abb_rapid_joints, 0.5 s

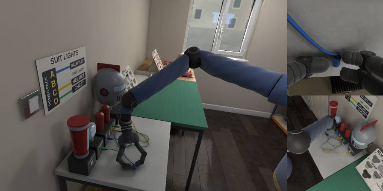R joints 100 32 -127 86 -46 48 -50, 752 -120 11, -42 48 -77, -88 -43 21, 17, tips 0 -20 159, 15 19 159, -15 19 160. Torso joints 667. Base. Camera 564 514 707, 23 -88 -41, -95 -29 8
MoveAbsJ [100.4,31.6,-127.2,86.4,-45.9,48.4,-50.5], vmax, fine, tool0;
g_MoveTo 16.7;
Set_thumb [0.0,-20.5,158.6];
Set_index [15.2,18.7,158.8];
Set_middle [-15.2,18.7,160.0];
Set_torso [666.6];
Set_base [0.0,0.0,0.0];

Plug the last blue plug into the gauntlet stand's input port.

MoveAbsJ [100.1,31.6,-127.2,86.3,-45.8,48.4,-50.6], vmax, fine, tool0;
g_MoveTo 4.3;
Set_thumb [0.0,-13.5,158.6];
Set_index [15.2,13.2,160.4];
Set_middle [-15.2,10.9,160.1];
Set_base [0.1,0.0,0.0];
